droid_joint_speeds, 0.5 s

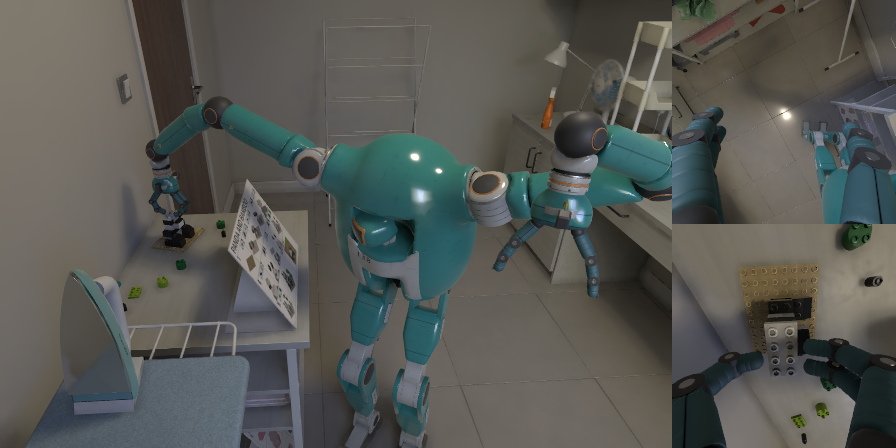R joints 41 118 -108 62 -3 56 -9, 94 -798 859, 1 2 -100, -24 97 2, 39, tips 0 -29 129, 12 27 130, -12 27 130. L joints 85 114 -28 117 -62 102 -52, 359 379 1152, 22 0 -97, 0 -100 0, 126, tips 0 75 145, 12 -74 147, -12 -74 147. Torso joints 431. Base. Camera 1090 358 1618, -77 -40 -49, -45 89 -1

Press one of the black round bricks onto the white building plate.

[0.08, 0.17, 0.64, 0.32, -0.77, 0.01, 0.51, 0.69, 0.000, 0.000, 0.000, 0.000, 0.000, 0.000, 0.000, 0.000, 0.000, 0.00, 0.00, 0.00, 0.00, 0.00, 0.01, 0.00, 0.00, 0.000, 0.000, 0.000, 0.000, 0.000, 0.000, 0.000, 0.000, 0.000, -0.001, 0.000, 0.000, 0.000]
